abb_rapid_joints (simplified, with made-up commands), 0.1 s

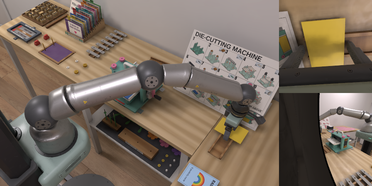R joints 38 72 -17 45 18 65 39, 549 -496 20, 0 0 -100, -100 0 0, 94. Torso joints 529. Camera -168 -634 981, 50 45 -74, 63 -78 -5
MoveAbsJ [38.0,71.7,-17.1,45.5,18.2,64.9,38.7], v10, fine, tool0;
g_MoveTo 94.5;
Set_torso [528.8];

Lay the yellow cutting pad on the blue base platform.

MoveAbsJ [38.0,71.6,-17.1,45.5,18.2,64.9,38.7], v10, fine, tool0;
g_MoveTo 73.5;
